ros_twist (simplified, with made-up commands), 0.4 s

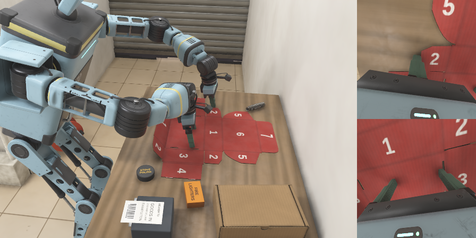R 549 -46 16, 18 0 -98, -2 -100 0, 109. L 637 198 14, 19 1 -98, -19 -98 -5, 0. Base. Camera 560 -1042 799, -6 82 -58, 100 7 1

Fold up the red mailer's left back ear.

right_twist: {linear: {x: 0.000, y: 0.000, z: 0.000}, angular: {x: 0.00, y: 0.00, z: 0.00}}
right_gripper: {position: 0.110}
left_twist: {linear: {x: -0.007, y: 0.000, z: 0.007}, angular: {x: -0.12, y: -0.56, z: 0.01}}
left_gripper: {position: 0.000}
cmd_vel: {linear: {x: 0.000, y: 0.000}, angular: {z: 0.000}}
